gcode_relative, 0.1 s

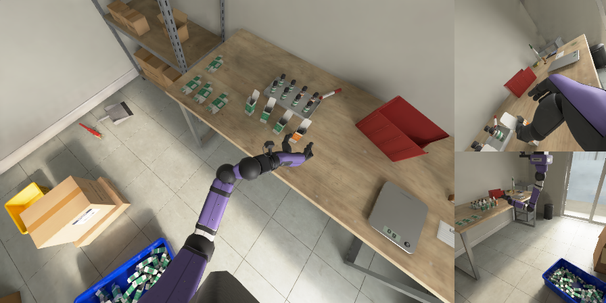R 607 -16 939, 96 16 -23, 16 -99 1, 62, tips 15 9 122, 21 87 123, 4 86 123, -12 86 120, -28 88 105. Base. Camera 243 36 1461, 28 23 -93, 64 -76 0

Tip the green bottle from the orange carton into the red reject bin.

G91 G1 X0.0 Y0.0 Z-9.1 A0.0 B0.0 C0.0 S62.1
